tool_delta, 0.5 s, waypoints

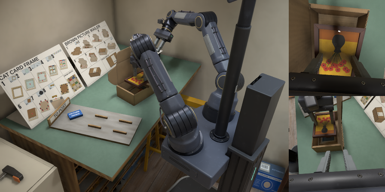R 70 725 1504, -48 71 -51, -73 0 69, 30. L -25 810 1321, 0 100 0, 73 0 -68, 69. Base. Camera 1803, 0 58 81, 100 0 0

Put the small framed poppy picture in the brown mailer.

R500500500 L498494539500500500502 B500500500
